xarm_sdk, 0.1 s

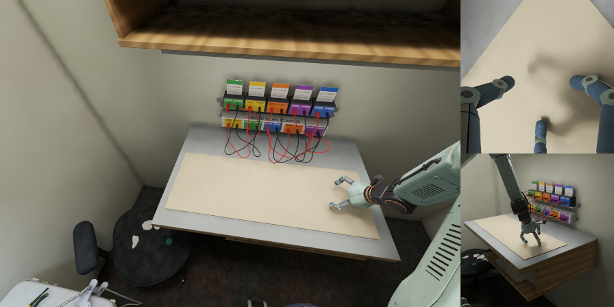R 477 -170 859, 47 17 -87, -81 -30 -50, 87, tips 0 -43 147, 45 32 146, -45 33 145. Base. Head 8 50. Camera 46 221 1554, 64 9 -77, 14 -99 0
arm.set_servo_cartesian([476.8, -170.3, 859.4, -150.1, -0.3, -69.6])
arm.set_gripper_position(519)
arm.move_thumb(0.0, -43.4, 146.7)
arm.move_index(44.9, 32.1, 145.6)
arm.move_middle(-44.8, 33.0, 145.0)
base.move(0.0, 0.0, 0.0)
head.move(8.1, 49.9)

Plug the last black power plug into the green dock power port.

arm.set_servo_cartesian([477.2, -178.7, 897.2, -150.1, -0.3, -69.6])
arm.set_gripper_position(561)
arm.move_thumb(0.0, -45.1, 146.4)
arm.move_index(47.2, 29.5, 145.5)
arm.move_middle(-48.1, 31.3, 145.0)
base.move(0.1, -0.1, 0.0)
